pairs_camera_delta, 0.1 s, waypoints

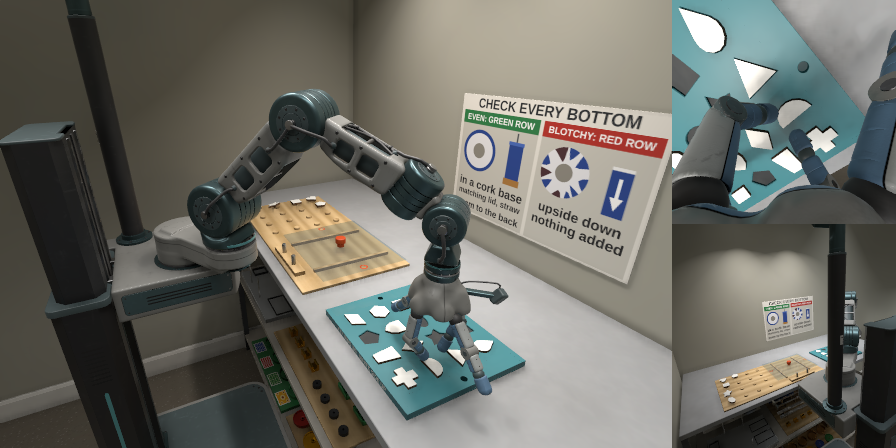R 183 233 730, 2 92 40, -89 19 -40, 25, tips 0 -22 158, 124 0 138, 0 22 158, -124 0 139. Base. Camera 558, -1 -92 -40

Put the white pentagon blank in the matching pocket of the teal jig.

position x=-31 y=-80 z=+85 rotation rx=-0.1 ry=-13.1 rz=-5.4 grip=+12 thumb thumb_x=+0 thumb_y=-6 thumb_z=+0 index index_x=+0 index_y=+0 index_z=+0 middle middle_x=+0 middle_y=+7 middle_z=+0 ring ring_x=+0 ring_y=+0 ring_z=+0 | base forward=+0 left=+0 turn_left=+0.1
